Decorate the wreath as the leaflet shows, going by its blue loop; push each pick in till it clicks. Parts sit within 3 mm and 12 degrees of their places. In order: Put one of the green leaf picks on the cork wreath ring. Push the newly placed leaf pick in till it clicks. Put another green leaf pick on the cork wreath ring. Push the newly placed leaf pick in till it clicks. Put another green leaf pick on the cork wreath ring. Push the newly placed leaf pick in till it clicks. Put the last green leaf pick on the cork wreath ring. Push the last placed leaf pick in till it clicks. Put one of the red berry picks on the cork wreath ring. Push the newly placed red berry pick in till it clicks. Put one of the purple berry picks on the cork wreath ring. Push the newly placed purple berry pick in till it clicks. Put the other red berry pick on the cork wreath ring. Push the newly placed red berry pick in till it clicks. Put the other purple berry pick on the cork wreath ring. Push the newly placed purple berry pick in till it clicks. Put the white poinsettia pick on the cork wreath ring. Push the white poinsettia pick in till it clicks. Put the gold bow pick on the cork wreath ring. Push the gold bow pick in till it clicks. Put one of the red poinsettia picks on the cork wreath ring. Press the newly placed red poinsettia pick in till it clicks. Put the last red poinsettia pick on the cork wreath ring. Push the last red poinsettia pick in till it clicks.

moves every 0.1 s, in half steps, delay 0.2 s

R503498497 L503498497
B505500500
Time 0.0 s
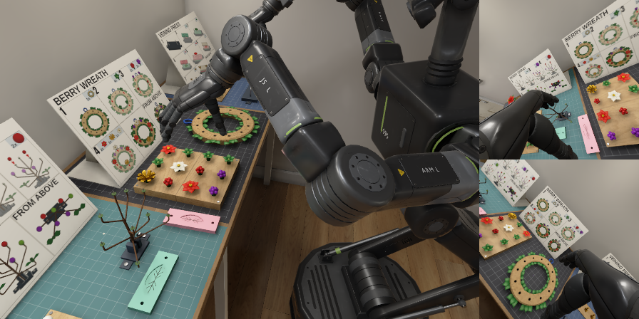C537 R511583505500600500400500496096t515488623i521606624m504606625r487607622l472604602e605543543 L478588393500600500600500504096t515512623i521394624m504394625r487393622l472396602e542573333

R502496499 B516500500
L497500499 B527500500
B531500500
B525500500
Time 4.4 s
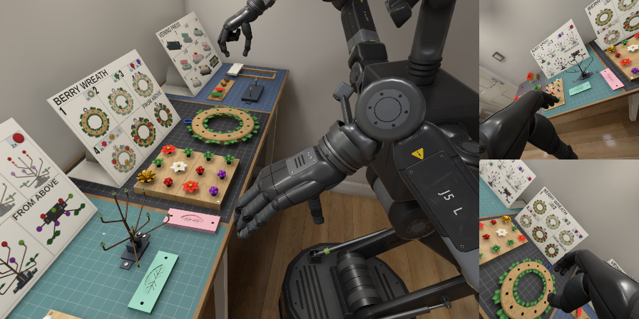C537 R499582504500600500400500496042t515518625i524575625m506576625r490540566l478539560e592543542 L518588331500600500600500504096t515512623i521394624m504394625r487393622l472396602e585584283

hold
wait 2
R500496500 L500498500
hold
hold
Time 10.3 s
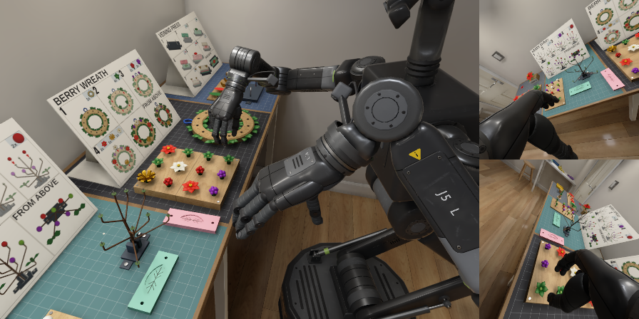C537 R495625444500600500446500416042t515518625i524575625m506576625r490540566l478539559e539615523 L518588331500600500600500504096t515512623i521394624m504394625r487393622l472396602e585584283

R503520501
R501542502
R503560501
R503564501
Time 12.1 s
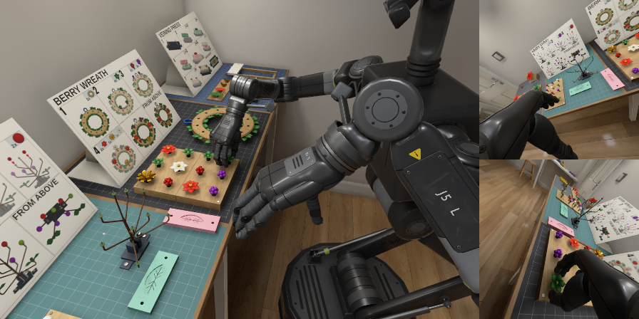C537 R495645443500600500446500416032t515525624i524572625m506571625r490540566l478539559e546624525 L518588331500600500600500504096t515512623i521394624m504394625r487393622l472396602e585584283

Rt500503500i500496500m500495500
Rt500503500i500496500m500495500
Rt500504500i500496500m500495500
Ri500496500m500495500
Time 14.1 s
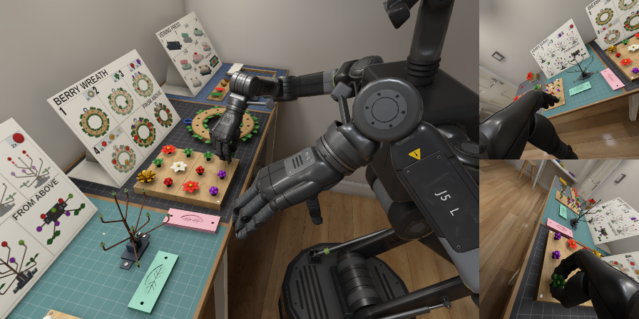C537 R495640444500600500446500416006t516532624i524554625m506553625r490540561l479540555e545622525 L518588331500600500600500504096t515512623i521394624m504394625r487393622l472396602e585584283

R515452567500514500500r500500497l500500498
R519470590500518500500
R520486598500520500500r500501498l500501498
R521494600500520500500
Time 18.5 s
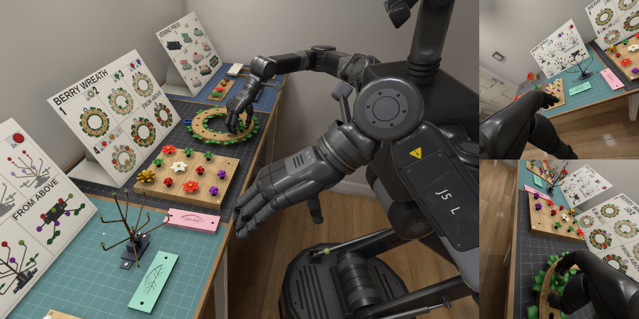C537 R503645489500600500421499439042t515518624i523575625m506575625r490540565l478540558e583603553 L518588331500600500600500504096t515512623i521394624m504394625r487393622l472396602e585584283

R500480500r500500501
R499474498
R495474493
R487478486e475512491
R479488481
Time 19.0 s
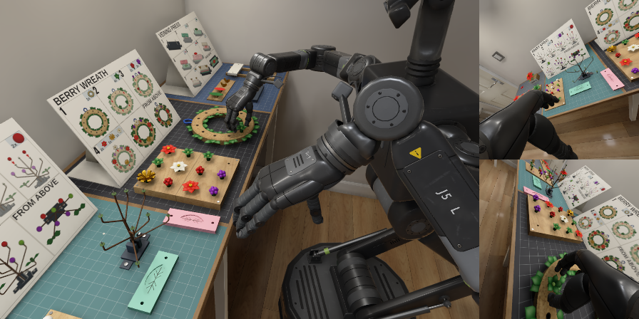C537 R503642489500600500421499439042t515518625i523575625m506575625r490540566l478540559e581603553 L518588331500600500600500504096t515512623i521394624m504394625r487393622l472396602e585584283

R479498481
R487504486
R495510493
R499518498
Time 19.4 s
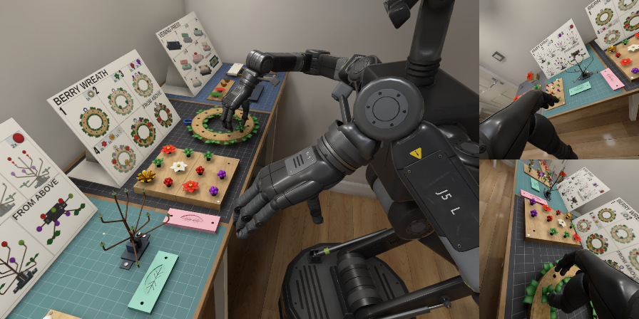C537 R499640485500600500421500438042t515518625i523575625m506575625r490540566l478540559e575608550 L518588331500600500600500504096t515512623i521394624m504394625r487393622l472396602e585584283

R501524502
R501534502
R503538501
hold
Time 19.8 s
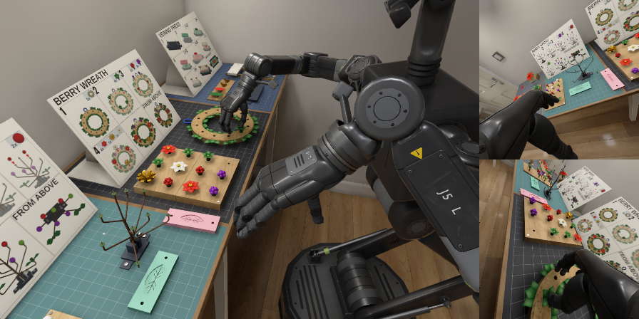C537 R499642485499600500421499439041t514519624i523575625m506575625r490540566l478540559e575609550 L518588331500600500600500504096t515512623i521394624m504394625r487393622l472396602e585584283

Rt502499501
hold
R499534503t503498502
R501524502t503498502
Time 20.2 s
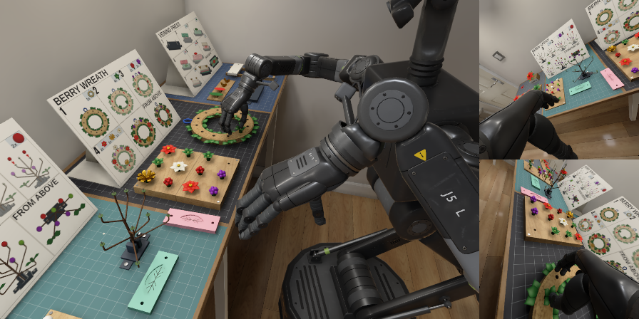C537 R499642485500600501421500439041t513519623i523575625m506575625r490540566l478540559e575609550 L518588331500600500600500504096t515512623i521394624m504394625r487393622l472396602e585584283

R501504502t503498502
R491478495496502502500t504498502
R476450480496504502500t503497501
R456444462499508503500t500499500
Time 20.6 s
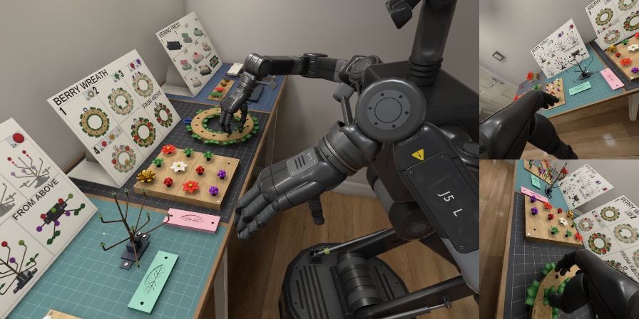C537 R499641485501600501421501439041t515519625i523575625m506575625r490540566l478540559e573609549 L518588331500600500600500504096t515512623i521394624m504394625r487393622l472396602e585585283

R436462447501514502500t498501499
R423482437500516500500
R420494434500516500500
R418496435501518502500
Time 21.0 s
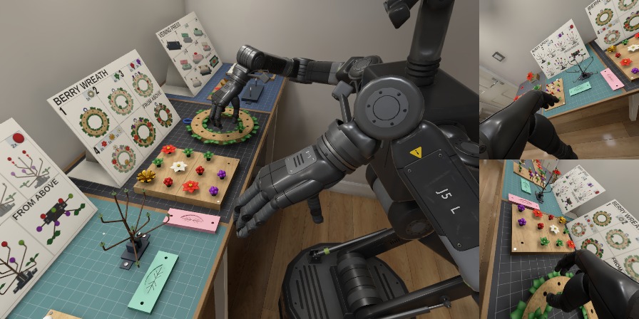C537 R487633476500600500416500445042t516518625i523575625m506575625r490540566l478540559e555615538 L518588331500600500600500504096t515512623i521394624m504394625r487393622l472396602e585584283

R420498434499518503500
R420498434499518503500
R420498434501518502500
R420498434501516502500
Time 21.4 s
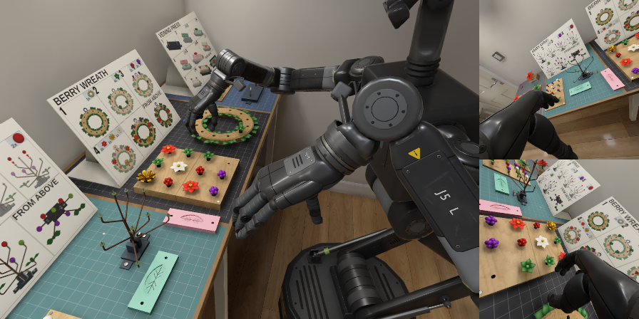C537 R469632461501600500410500456042t515518625i523575625m506575625r490540566l478540559e538617521 L518588331500600500600500504096t515512623i521394624m504394625r487393622l472396602e585584283

R419500437501516502500
R423504441499516503500
R429508445499516503500
R445518456501512502500
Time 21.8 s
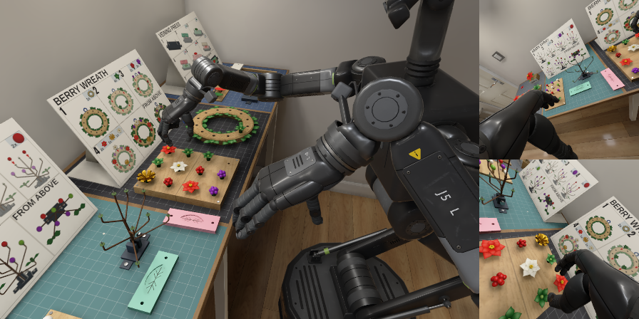C537 R452632447501600500405501468042t515518625i523575625m506575625r490540566l478540559e526613502 L518588331500600500600500504096t515512623i521394624m504394625r487393622l472396602e585584283

R464530472501508502500
R483536490499504503500e497506484
R496536500
R500532504
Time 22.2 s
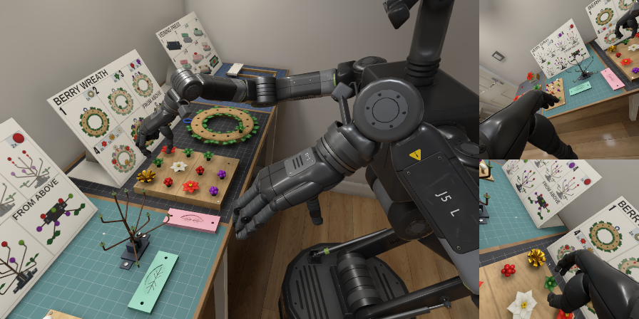C537 R441638438501600501403501475042t515518625i523575625m506575625r490540566l478540559e523612492 L518588331500600500600500504096t515512623i521394624m504394625r487393622l472396602e585584283

R501530502
R503522501
R503510501
hold
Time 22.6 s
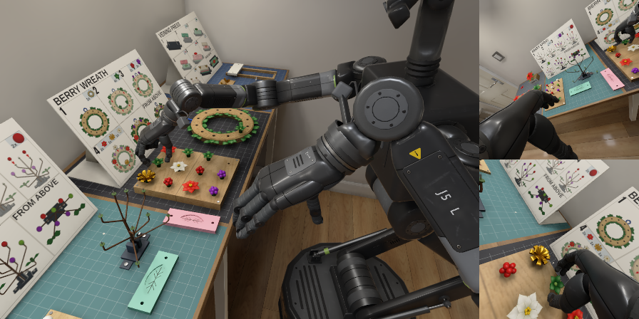C537 R440645438500600500403500475042t515518625i523575625m506575625r490540566l478540559e524615492 L518588331500600500600500504096t515512623i521394624m504394625r487393622l472396602e585584283

hold
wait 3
R502498504
hold
R503496503
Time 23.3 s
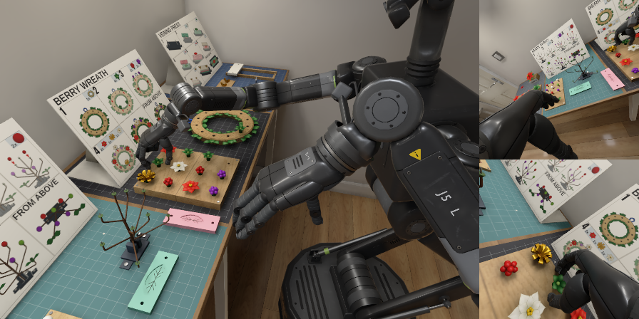C537 R440646438500600500403500475042t515518625i523575625m506575625r490540566l478540559e524615492 L518588331500600500600500504096t515512623i521394624m504394625r487393622l472396602e585584283

hold
hold
R502500504t500503500i500498500m500497500
R502500506t500505500i500495500m500495500
Rt500505500m500495500
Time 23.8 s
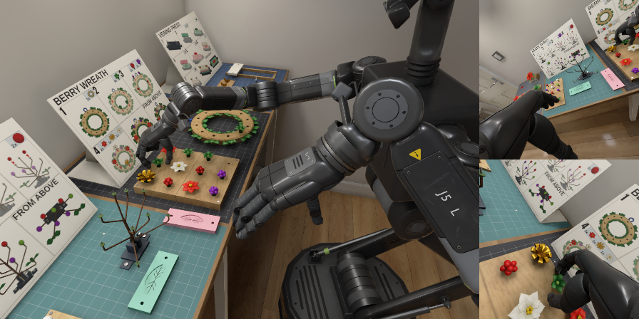C537 R441645438500600500403500475042t515518625i523575625m506575625r490540566l478540559e524615492 L518588331500600500600500504096t515512623i521394624m504394625r487393622l472396602e585584283

Rt500505500i500495500m500495500
Rt500505500i500495500m500495500
Rt500505500m500495500
Rt500505500i500495500m500495500
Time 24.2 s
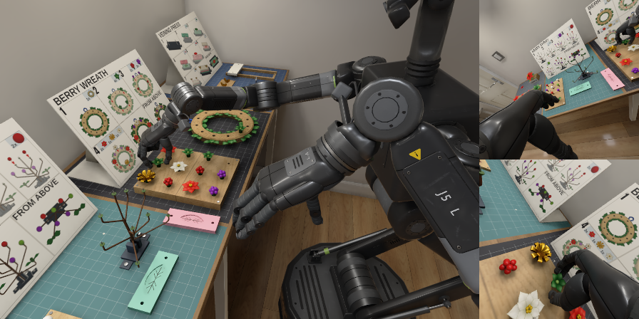C537 R441646439500600500403500475029t515525625i523569625m506568625r490540566l478540559e524616493 L518588331500600500600500504096t515512623i521394624m504394625r487393622l472396602e585584283

Rt500505500i500495500m500495500
Rt500505500i500495500m500495500
Rt500505500i500495500m500495500
Rt500505500i500495500m500495500
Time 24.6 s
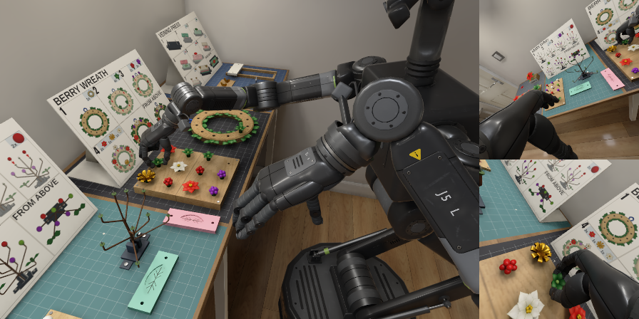C537 R441646439500600500403500475018t515530625i523563625m506563625r490540566l478540559e524616493 L518588331500600500600500504096t515512623i521394624m504394625r487393622l472396602e585584283

Ri500495500m500494500
Rt500502500i500499500m500499500
Rt500506498i500498499m500498499r500500499l501500500
Rt501511496i499497498m500497497r500500497l501500498
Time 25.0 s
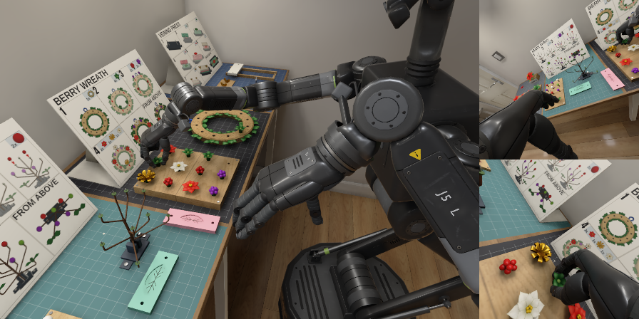C537 R441646439500600500403500475011t515533625i524559626m506558626r490540566l478540559e524616493 L518588331500600500600500504096t515512623i521394624m504394625r487393622l472396602e585584283

Rt501513495i499495498m500495497
Rr500500497l501500497
R501494502t501509498i499495499m499495498r500500497
R501480502r500500497l501500498
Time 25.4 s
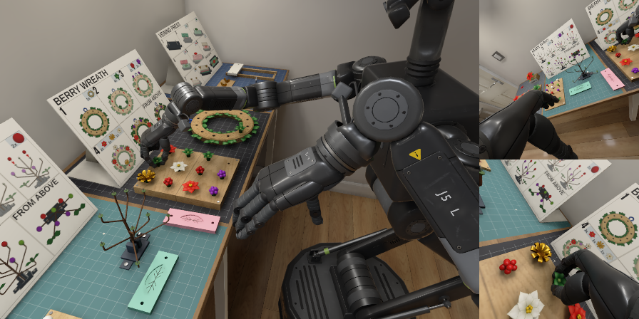C537 R441646439500600500403500475007t515537623i524559625m507558625r490540564l479540557e524616493 L518588331500600500600500504096t515512623i521394624m504394625r487393622l472396602e585584283

R503462503t501509498r500500497l500500498
R508444514
R513436531500496500500t501509497i499495498r500500497l500500498
R525448559500492500500
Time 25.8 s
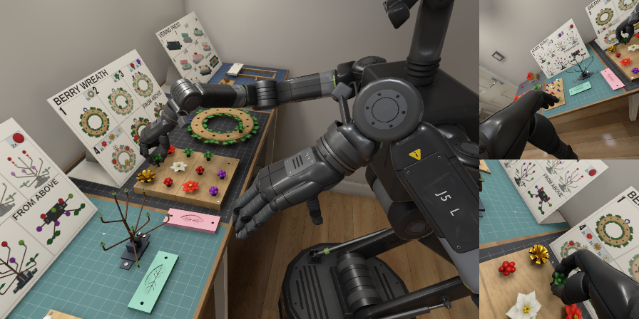C537 R441640439500600500403500475006t515537624i524559625m506558625r490540560l479540554e524613494 L518588331500600500600500504096t515512623i521394624m504394625r487393622l472396602e585584283

R536464585500490500500r500501498l500501498
R542482599500488500500
R543492601499486498500e543504586
R545500601499486498500r499501499l500501499
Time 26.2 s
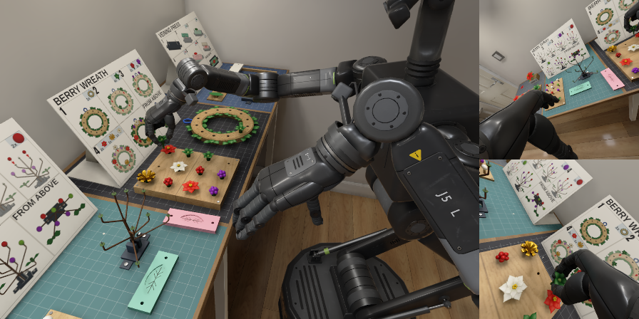C537 R447630453499600500405499470006t515537624i523558625m506558625r490540558l479540552e529612508 L518588331500600500600500504096t515512623i521394624m504394625r487393622l472396602e585584283

R545498601500488500500
R545498601500488500500
R542498599499486498500r500501499
R543498601499486498500
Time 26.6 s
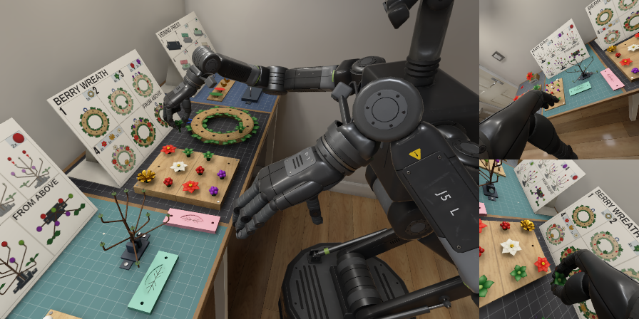C537 R456630475499600500408499460006t515537624i523558625m506558625r490541557l478541551e540613525 L518588331500600500600500504096t515512623i521394624m504394625r487393622l472396602e585584283

R543498601500488500500
R545498601500488500500
R544498599499486498500
R542500599499486498500
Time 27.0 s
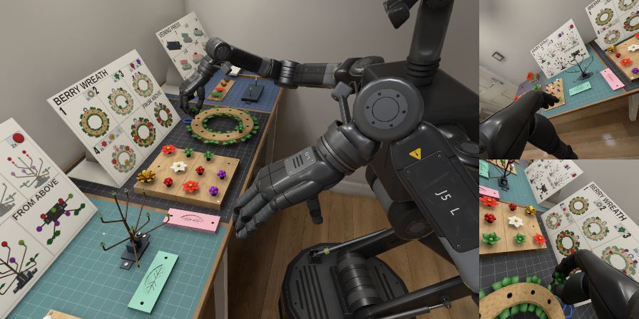C537 R465630496499600500413499452006t515537624i523558625m506558625r490542556l478541551e553612538 L518588331500600500600500504096t515512623i521394624m504394625r487393622l472396602e585584283

R542500599502488499500
R542506595502488499500
R539512588500488500500e548482527
R529524564500492500500e536486519
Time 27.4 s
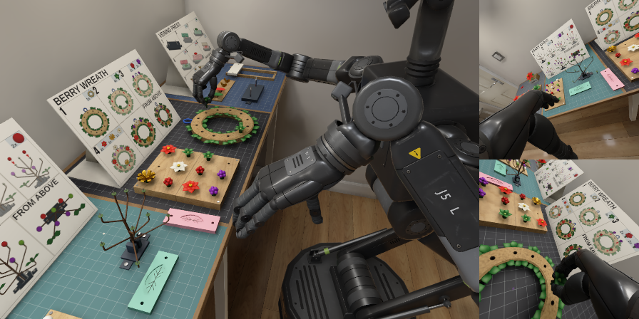C537 R474631518500600500418500443006t515537624i523558625m506558625r490542556l478541551e565608546 L518588331500600500600500504096t515512623i521394624m504394625r487393622l472396602e585584283

R516528539500496500500
R508520514
R503506503
Rt500508497i499494498r500501499
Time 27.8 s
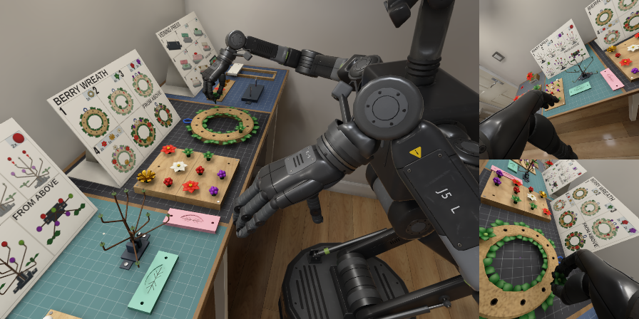C537 R479636530500600499421499439006t515537624i523558625m506558625r490542556l478541551e571607549 L518588331500600500600500504096t515512623i521394624m504394625r487393622l472396602e585584283

hold
hold
hold
hold
